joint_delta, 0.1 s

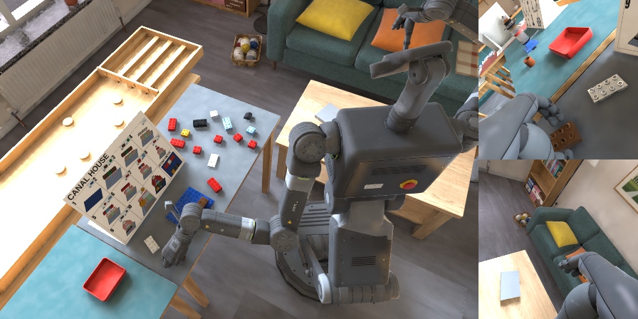R joints 100 47 -65 114 -106 101 -119, 452 -182 422, 0 0 -100, 100 0 0, 96, tips 15 -12 123, 21 106 124, 4 106 125, -13 107 122, -28 104 102. L joints -30 9 88 100 3 -84 55, -163 673 28, 0 0 -100, 71 -71 0, 44, tips 15 -17 124, 23 -76 125, 6 -76 125, -10 -40 66, -22 -39 60. Torso joints 314. Base. Camera -509 416 1207, 53 1 -85, -5 -100 -4

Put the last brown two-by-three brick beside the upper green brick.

L503496497494495510502501t500501500i500500500r500500499l500500500 B500500500
